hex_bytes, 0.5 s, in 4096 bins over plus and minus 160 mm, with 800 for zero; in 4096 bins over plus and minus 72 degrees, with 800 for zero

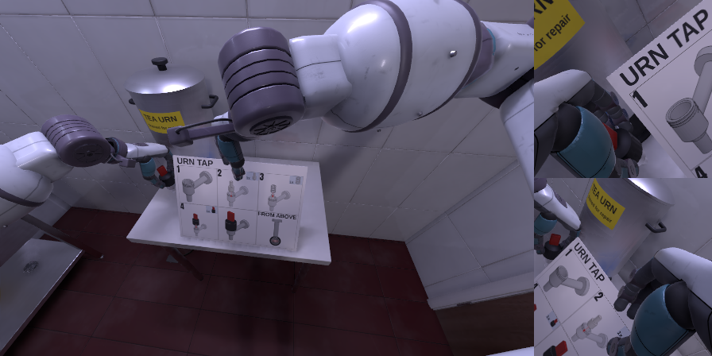R -79 294 313, -3 100 5, -40 -5 92, 36, tips 21 30 153, 33 86 154, 9 87 154. L -342 444 411, 0 100 -1, -27 -1 -96, 33, tips 21 -30 153, 34 -84 154, 9 -84 154. Base. Camera 629, 0 74 68, 100 0 0

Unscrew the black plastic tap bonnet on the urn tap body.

800800800800800800B108008008008008008008008008007F37F17E78017FE258DB38097AC7EA8028427F97F482B7FA800800800
